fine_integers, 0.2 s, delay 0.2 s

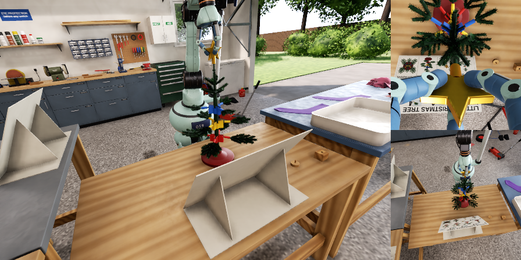R 383 -102 511, 8 5 -100, 48 87 8, 19, tips 0 -19 146, 15 10 147, -14 7 146. Base. Camera 1040 -512 537, -82 38 -43, 45 89 -8
38322,-10177,51131,7642,29735,1075,1918,0,-1930,14594,1499,1043,14694,-1362,677,14631,0,0,0

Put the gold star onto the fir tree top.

38282,-10211,49508,7771,29700,1070,434,0,-1613,14466,852,978,14457,-587,316,14278,-1,-17,0
